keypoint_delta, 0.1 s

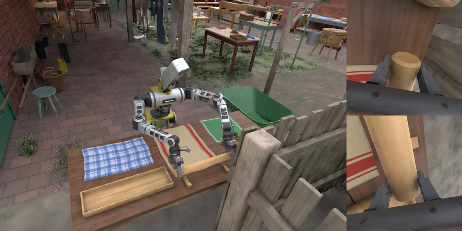R 77 1008 880, 19 89 -41, 37 -45 -81, 47. L 438 1008 1047, 20 89 -41, 37 -46 -81, 47. Base. Camera 1079, 3 55 83, 100 -5 0

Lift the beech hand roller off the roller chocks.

R477495542499499509493516522 L480493541489516520496499507 B500500500
